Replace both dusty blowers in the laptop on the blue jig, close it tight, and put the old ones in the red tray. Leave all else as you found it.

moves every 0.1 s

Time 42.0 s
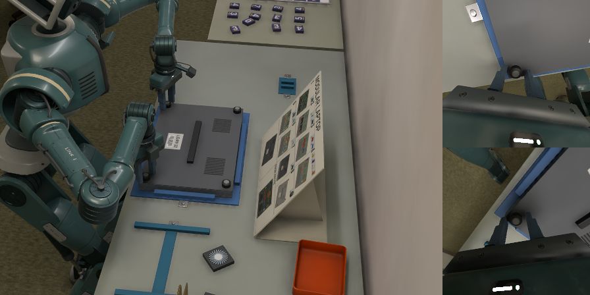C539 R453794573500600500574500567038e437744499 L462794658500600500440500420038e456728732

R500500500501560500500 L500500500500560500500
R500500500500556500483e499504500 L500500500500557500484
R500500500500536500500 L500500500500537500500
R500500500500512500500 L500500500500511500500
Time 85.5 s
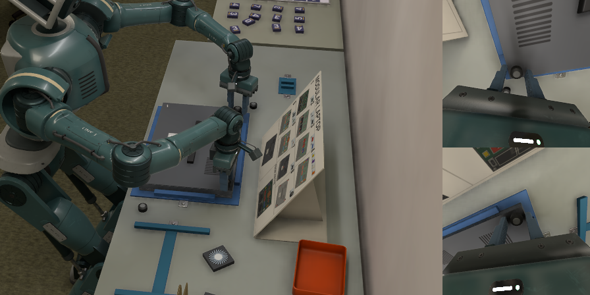C539 R509794567500600500460500408038e454731515 L519794652500600500419500559038e472738710

R500500500501560500500e500499500 L500500500500560500500
R500500500501561500500 L500500500500561500500
R500500500500561500500 L500500500500561500500
R500500500500561500500 L500500500500561500500
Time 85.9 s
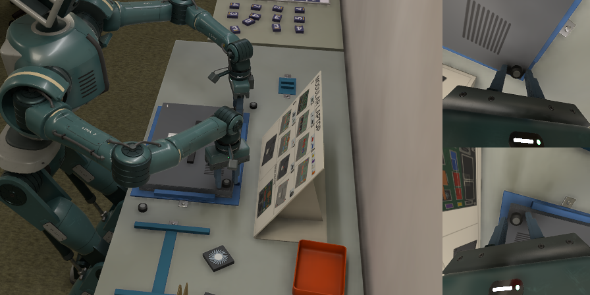C539 R509794567500600500404500474038e454731515 L518794652500600500496500600038e472736710

R500500500500561500500 L500500500499561500500
R500500500501561500500 L500500500500561500500
R500500500501560500500e501498500 L500500500500560499500
R500500500500560500500 L500500500500561500500
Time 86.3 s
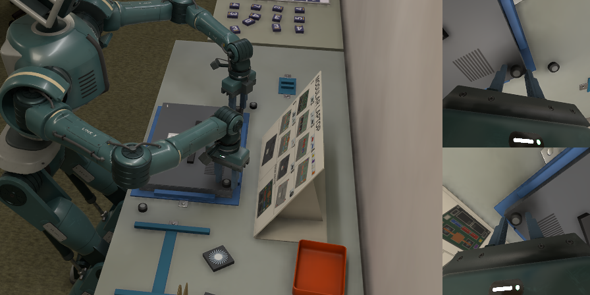C539 R509794567500600501420500559038e454732515 L519794652500600500576500565038e472736711

R500500500500560500500 L500500501500560500500e501496500
R500499501500561500500 L500499500500560500500
R500500500500561500500 L500500500500561500500
R500500500501560500500 L500500500500560500500
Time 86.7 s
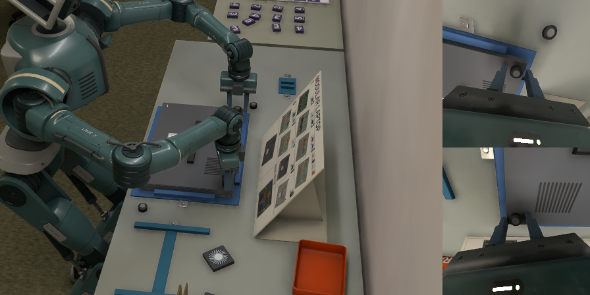C539 R509794567500600500497500600038e454732515 L519794652500600500598500481038e472735711

R500500500501560500500 L500500500500560500500
R500500500500561500500 L500500500500561500500
R500500500500561501500 L500500500500561500500
R500501500500560501500 L500500500500560500500
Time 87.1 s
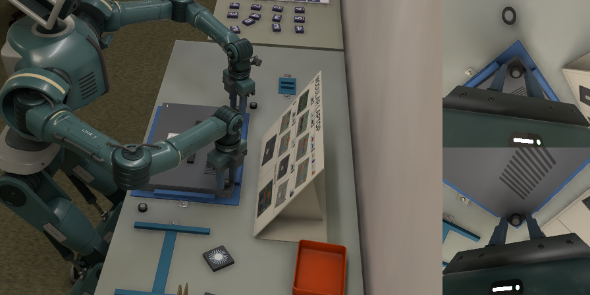C539 R509793567500600500576500565038e454733515 L519794652500600500546500411038e472734711

R500500500500560500500 L500500500500560500500
R500500500500560500500 L500500500500560500500
R500500500500560500500 L500500500500560500500e501495499
R500500500500557500483 L500500500500557500483
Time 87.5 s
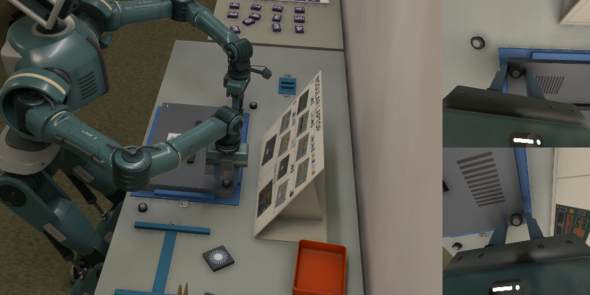C539 R509794567500600500598500481038e454734515 L519794652500600500460500408038e472733711

R500500500500537500500 L500500500500537500500
R500501500500511500500 L500501500500511500500
R500500500500479500500 L500500500500479500500
R500500500500453500500 L500500500500453500500
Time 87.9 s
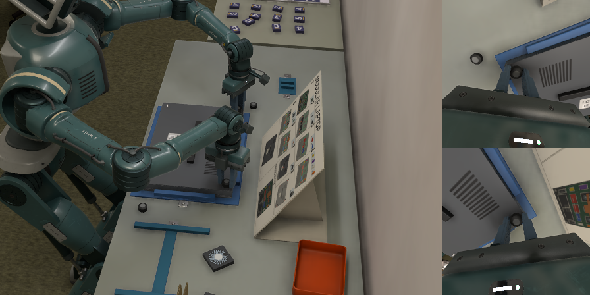C539 R509794567500600500593500463024e454735515 L519794652500600500443500418024e472733711

R500500500500441500500 L500500500500442500500
R500500500500439500500e500494499 L500500500500439500500
R500500500500440500500 L500500499500439500500
R500500500500440500500 L500500499500439500500
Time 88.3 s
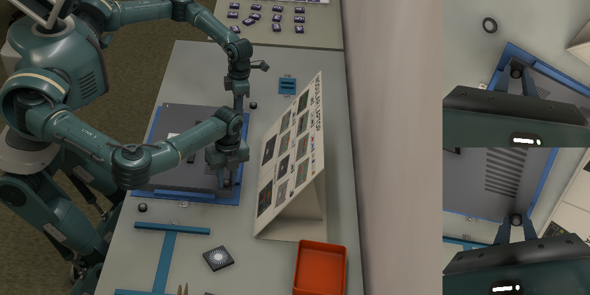C539 R509794567500600500588500548024e454733515 L519794652500600500528500404024e472734711

R501500500500440500500 L500500499500440500500e500499500
R501500500500439500500 L500500499500439500500
R501500500500439499500 L500500499500439500500
R501500501500439499500 L500500499499440500500
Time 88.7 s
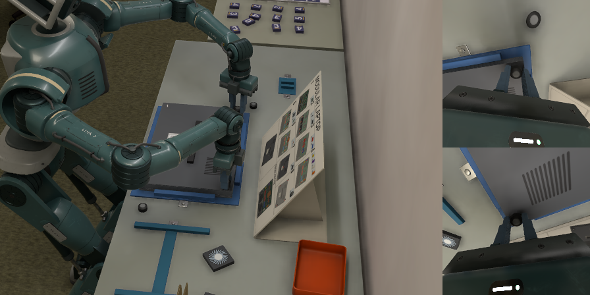C539 R508794566500600500518500598024e454733515 L519794652500600500592500462024e472734711

R501500501500439499500 L500500499499440500500
R501500501500439499500 L500500499500439500500
R501500501500440499500 L500500499500440500500
R501500501500439500500 L500500499499440500500
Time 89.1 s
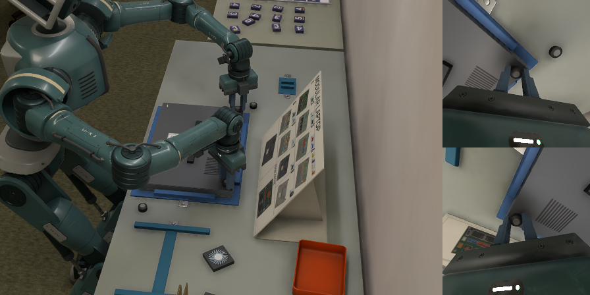C539 R509794566500600500434500575024e454732515 L518794652500600500587500548024e472736711

R501500502500439499500 L501500499499440500500e500500500
R501500502500439499500 L501500499500439500500
R501500502500439499500 L501500499500439500500
R500500502500440499500 L501500499499439500500
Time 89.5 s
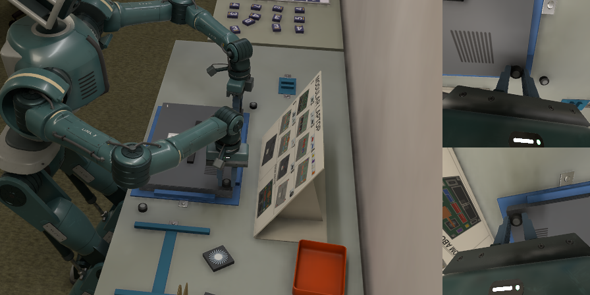C539 R509793566500600500400500494024e454732515 L518794652500600500517500599024e472736711

R500500502500440499500 L501500499499439500500
R500500502500439500500e501496501 L501500499500439500500
R500500502500439500500 L501500500500440500500
R500500502500439500500 L501500500499440500500
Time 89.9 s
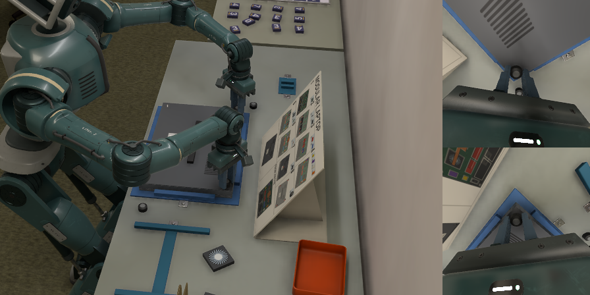C539 R509793566500600500442500418024e454731515 L518794652500600500433500574024e472738711

R499500502500439500500 L501500500500440500500e500500500
R499500501500440500500 L501500500500440500500
R499500501500439500500 L501500500500439499500
R499500501500443500500 L500500500500443500500
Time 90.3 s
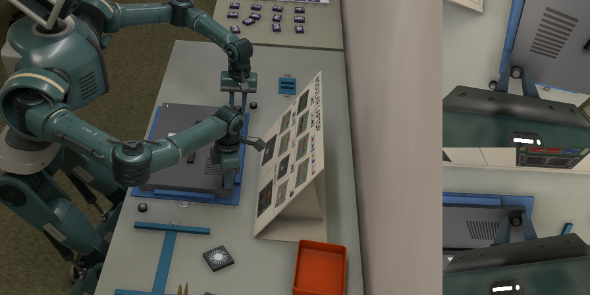C539 R509793567500600500528500404024e454731515 L518794652500600500400500494024e472739711

R500500501500464500500 L500500500500464500500
hold
hold
R499500500 L500500500500500500500
hold
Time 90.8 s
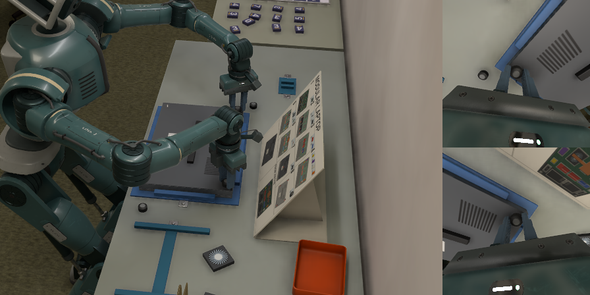C539 R509793567500600500557500418024e454731515 L519794652500600500407500463024e472739710

R500500500500500500514 L500500500500500500514
R500500500500499500500 L500500500500499500500
R500500500500502500500 L500500500500502500500
R500500500500523500500 L500500500500523500500
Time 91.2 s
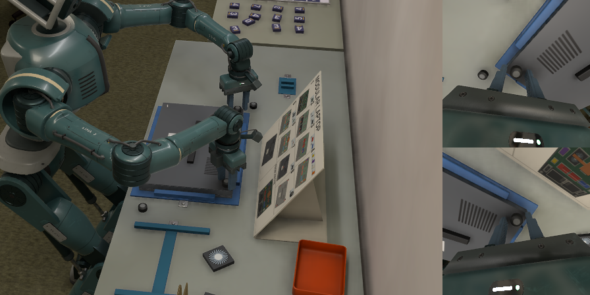C539 R509793567500600500556500417038e454731515 L519794652500600500407500463038e472739710

R500500500500547500500 L500500500500547500500
R500500500500558500500e500498500 L500500500500558500500
R500500500501560500500 L500500500500560500500
R500500500501560500500 L500500500500560500500
